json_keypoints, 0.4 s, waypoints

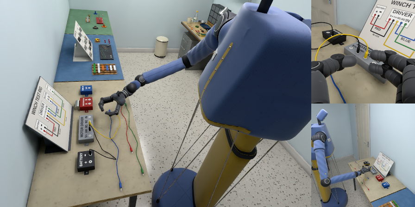R 721 -101 120, 54 79 -27, 84 -53 13, 23, tips 0 -24 159, 15 23 160, -15 22 160. Base. Camera 407 807 1017, -1 -77 -64, -99 -9 13
{"arm": {"points": [655.5, -196.8, 152.5, 702.4, -89.9, 117.1, 738.9, -112.9, 122.8], "thumb": [0.0, -23.6, 158.7], "index": [15.2, 22.6, 160.0], "middle": [-15.2, 22.2, 159.8]}, "base": [0.0, 0.0, 0.000]}

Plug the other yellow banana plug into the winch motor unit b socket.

{"arm": {"points": [670.8, -242.0, 194.0, 677.6, -146.6, 118.4, 719.4, -153.0, 126.3], "thumb": [0.0, -23.7, 158.7]}, "base": [-0.1, -0.1, 0.000]}
